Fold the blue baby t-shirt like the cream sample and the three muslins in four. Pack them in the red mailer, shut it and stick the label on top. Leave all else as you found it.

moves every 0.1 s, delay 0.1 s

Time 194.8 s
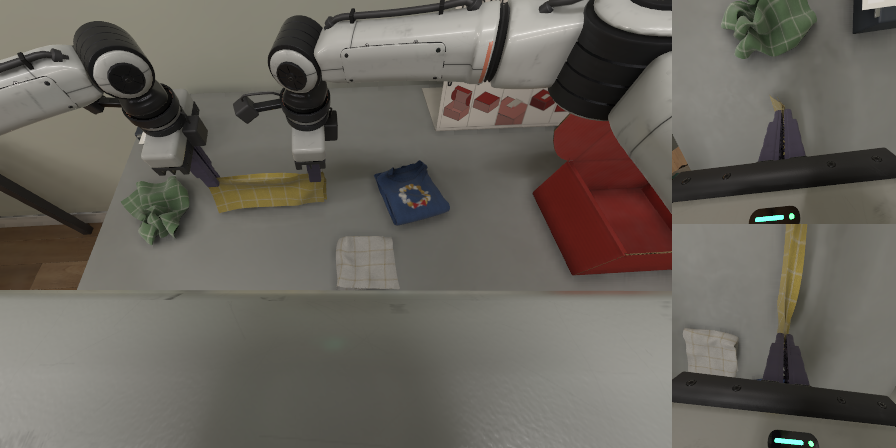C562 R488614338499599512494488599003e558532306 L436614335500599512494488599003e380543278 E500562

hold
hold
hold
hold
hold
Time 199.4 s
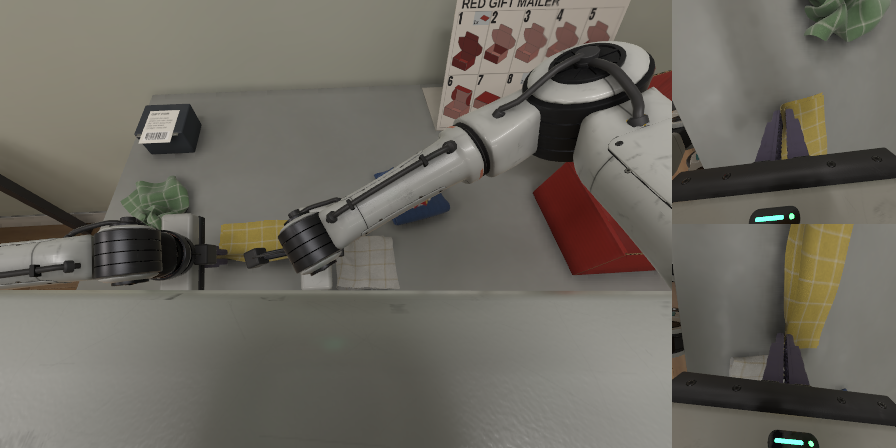C562 R490637305498594534495466594004e557544305 L438637302498594534495465594016e370552258 E500562

R500499498500500500510 L500499498500500500507
R500499497499500500500 L500499497498500499500
R500499496497500500507 L500500496497500500507
R500500496496500500500 L500500496497500500500
R500500496497500500500 L501500496497500500500
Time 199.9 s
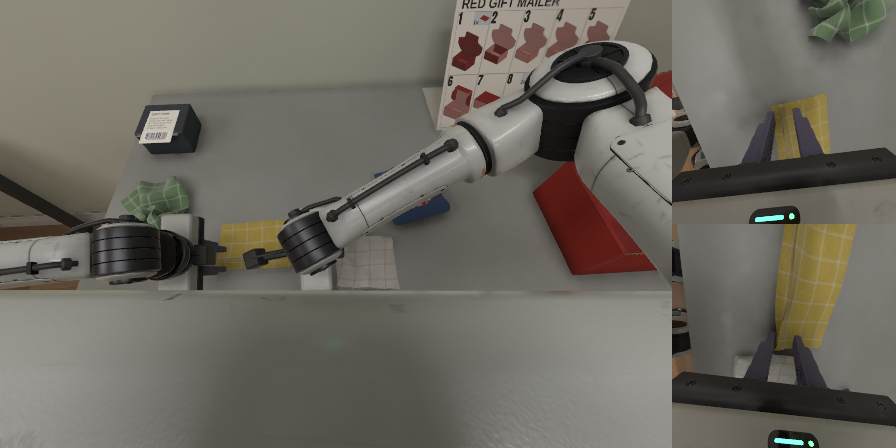C562 R490637303498595531495469595030e557544305 L438637301498595532495468595030e370552258 E500562

R500501495497500500500 L501500496496500500500
R500501495496500500500e500498500 L501501495496500500500
R501501496496500499500 L500501495496500499500
R501500495497500499500 L500500494497500499500
R500500492496500500500 L500500493497500500500
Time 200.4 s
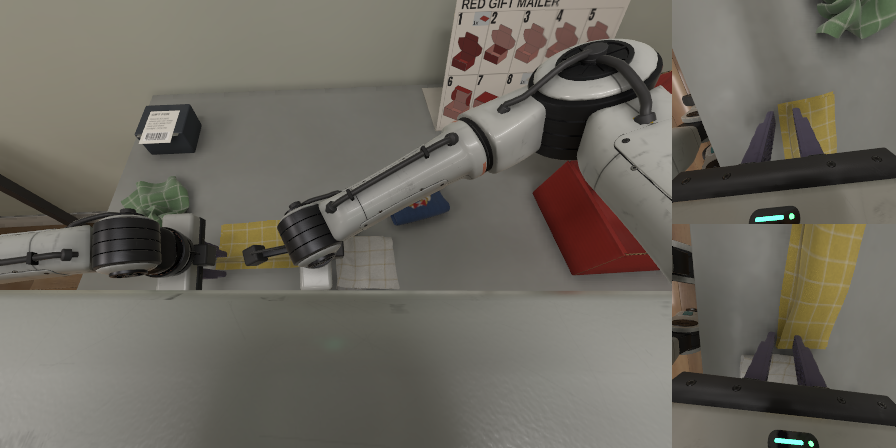C562 R490637301499597525495475597030e558543305 L438637298499597525495475597030e370552259 E500562

R500500491495500500500 L500500492495500500500
R501500490495500500500 L501500491495500500500
R501500489496500500500 L500500489495500500500
R501500489496500500500 L501500488495500500500
R501500490495500499500 L500500490496500500500
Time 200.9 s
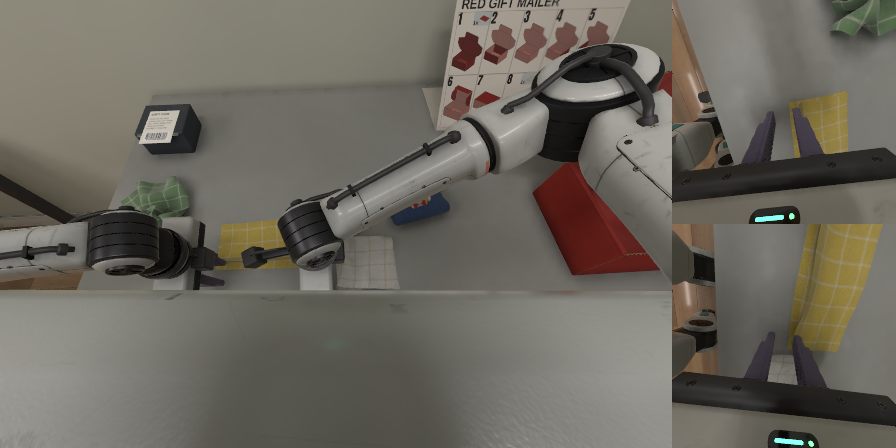C562 R491637295499599517495483598030e559544305 L438637292499599516495484599030e370551259 E500562

R500500491495500499500 L501500491496500499500
R500500492496500500505 L500499491495500499505
R500496493496500500500 L501496494496500500500
R501492495496500500504 L501492496496500500504
R500487497496500500500 L500488496496500500500
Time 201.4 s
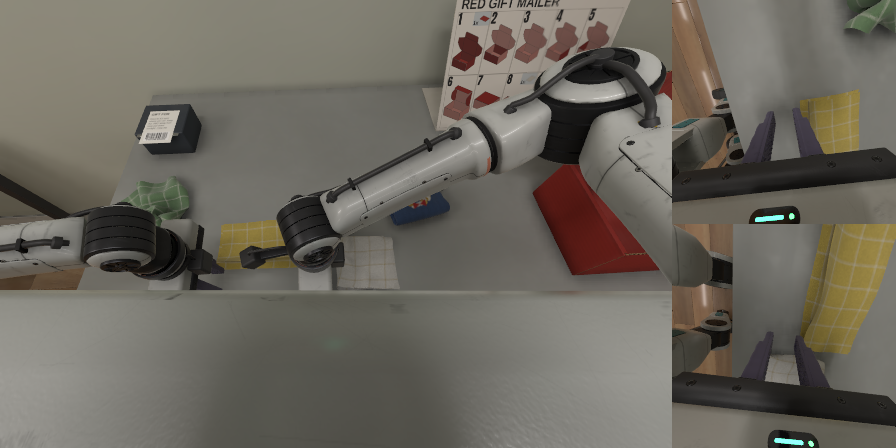C562 R491636291499600509495491599035e559545305 L438636289499600509494491599030e370551259 E500562

R500485497497500500500 L500485497497500500500e499491503
R500490498 L500489498
L500496499499500500500
L500500500
R500500501
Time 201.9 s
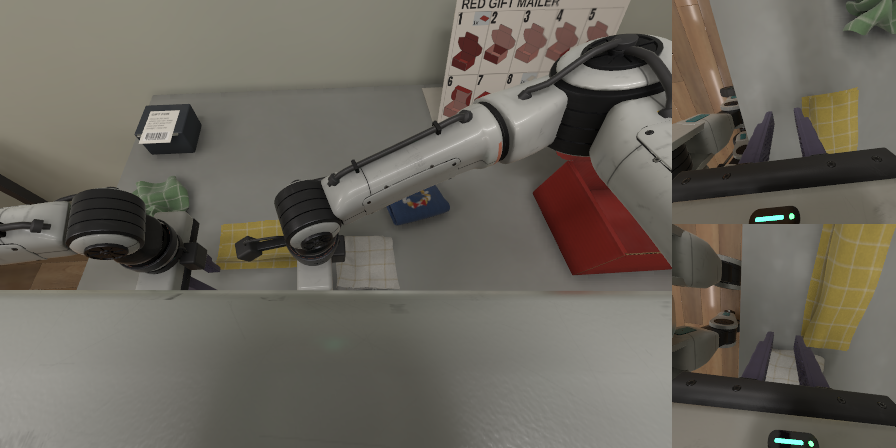C562 R491631290499600506495494600034e561542305 L438631287500600505494495600034e369548260 E500562

hold
hold
R499495501500506500503 L500496508499507500504
R499491502501512501507 L501491515498514500507
R499490503502515502500 L502490517498516500500
R498491503502515502511e500493501 L503491517498515500511
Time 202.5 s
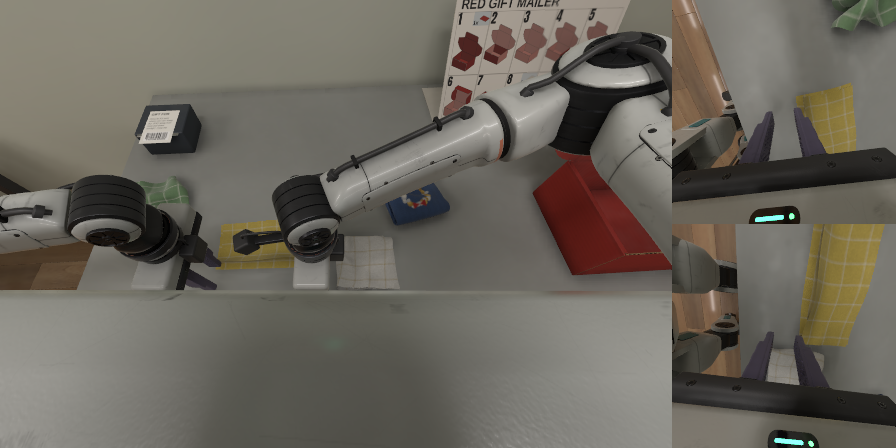C562 R491629291499600507506493600034e562542305 L439629292500600503508497600036e370546263 E500562

R497491503502515502500e499493501 L503491517498515500500
R496492502502514502503e498499500 L503492516498516499504
R496493503501514501500e498501500 L504493515498516499500
R496494503501515501504 L505493515498516500504
R495494503502515502500 L505494515498515500500
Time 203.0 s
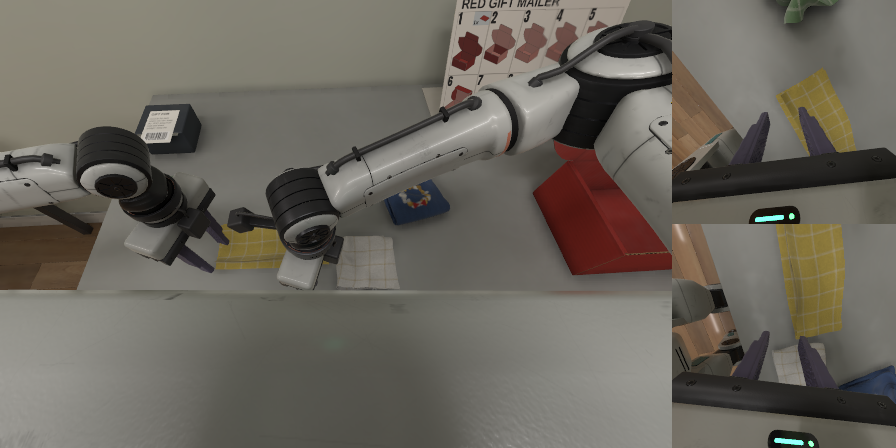C562 R489625292498599510531491595048e561540305 L440625300501600499534500594049e373545268 E500562

R495495503502514502504 L505495514498515500503
R494496503502514502500 L505496513498516500500
R494497503502515501504 L506497513498516500504
R494498503502515501500 L506498512498515499500
R494498504502514502503 L506499512498515499503
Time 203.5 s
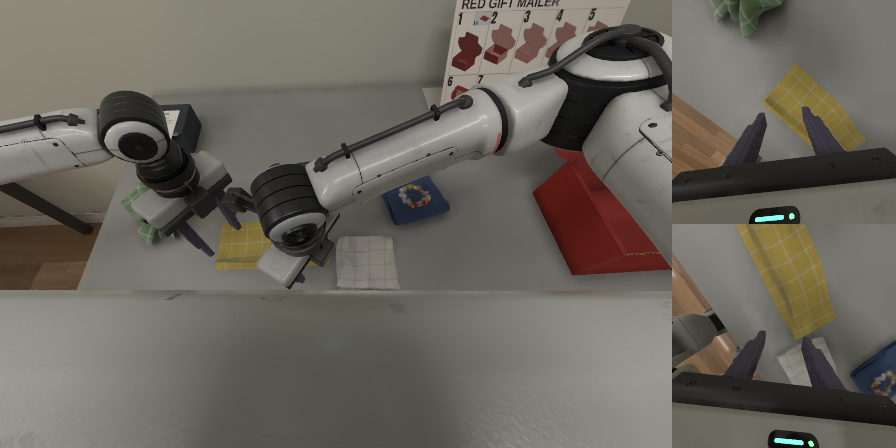C562 R486622294499599514556489582060e558541305 L443622307500600495560504580060e378545275 E500562

R493499504501514503500 L507499511498515499500
R493501503501514503503 L508500510499514499504
R492501503501514503500 L508501510499513498500
R491501504502514503504e492503499 L509502509498513498503
R490502504502514503500e491502499 L510502509498514498500
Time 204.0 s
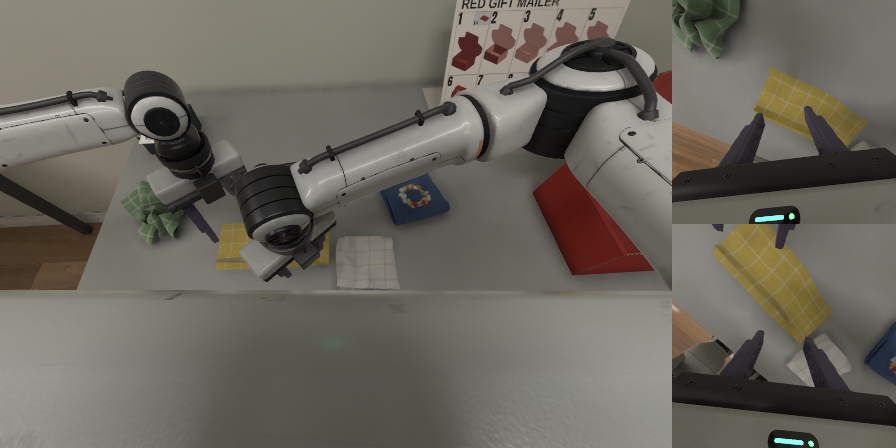C562 R482622296498598517579491561070e554544305 L448622314501600490581505558070e384546282 E500562

R489502504501514503503 L510502509499514498504
R488502504501515503500 L511502509499513498500
R487503504502515503504 L512503509499513498503
R487504505502514503500 L513504509499513498500e514500512
R486505505502514504503 L513505508498513498503e515500512
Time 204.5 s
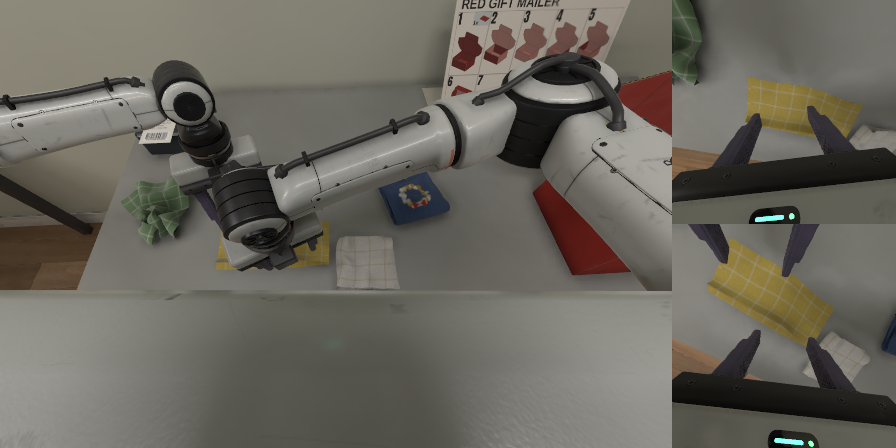C562 R475623299498598521593494537077e548547303 L454623318502599487594503535077e391547288 E500562

R485506504502514504500 L514505507498514498500
R485506504501514503504 L514507506499514498504
R485507505501514503500 L514507506499513498500
R485507504501513503500 L514507506499512499500
R490504502501508502500 L509505503499508499500
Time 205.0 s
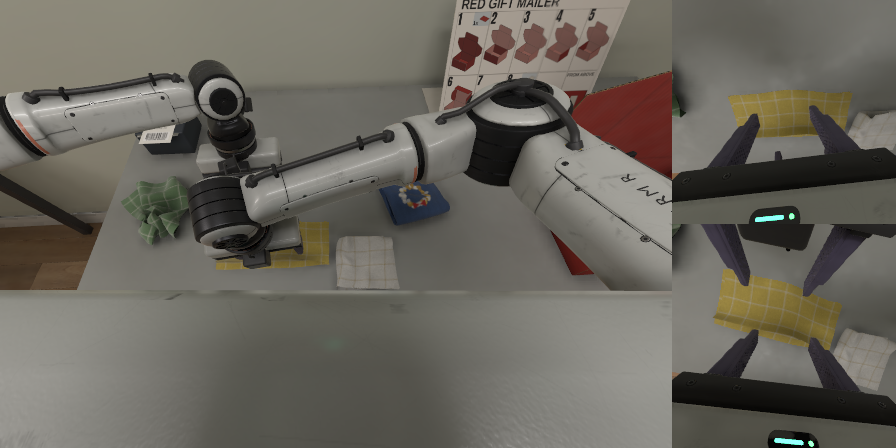C562 R467627301499597523599499510084e540551301 L462627322501599483599501510084e400549294 E500562

hold
hold
hold
R500506505 L501506501
R499512510 L502512501
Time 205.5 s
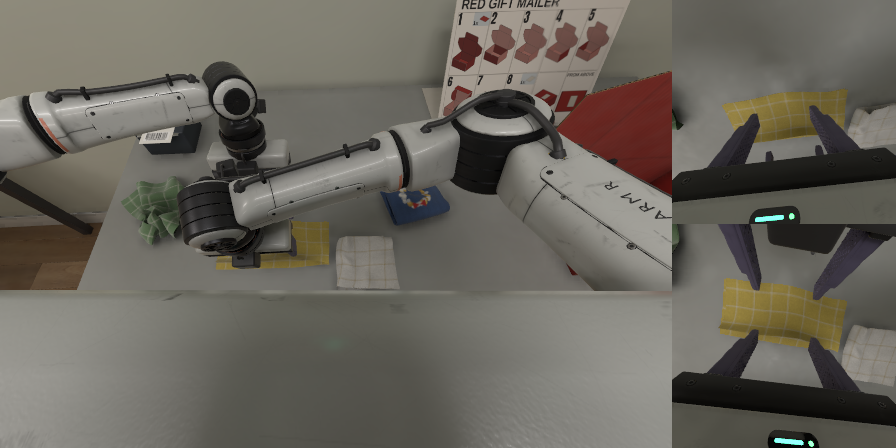C562 R466628301499597524600500506084e540552301 L463628322501598482600500505084e400549294 E500562

R499514510 L502514500
R499513507 L502512500
R500511505 L502511500
R500510503e499500500 L501510500
R500509500e499500500 L500509500
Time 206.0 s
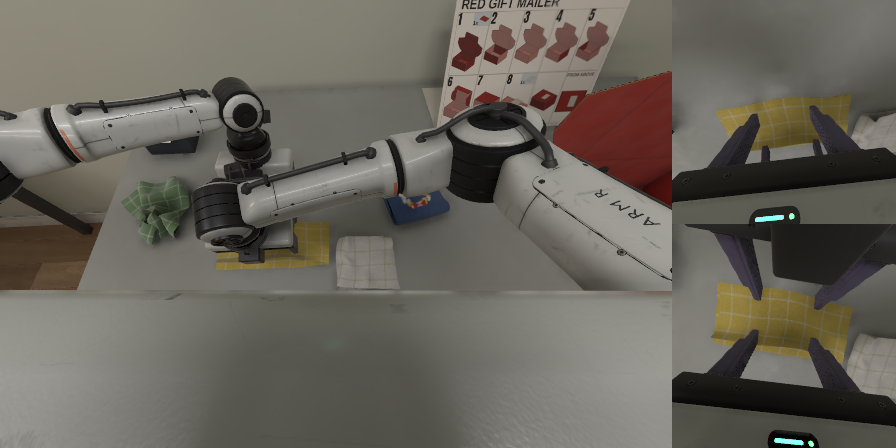C562 R465634306499597524600500506084e539555300 L464634323501598482600500506084e402553294 E500562

R500508497e498505498 L500508500
R500508495e499505498 L500508500
R500507495 L500507500
R500506496 L500506500
R500504496 L500505500
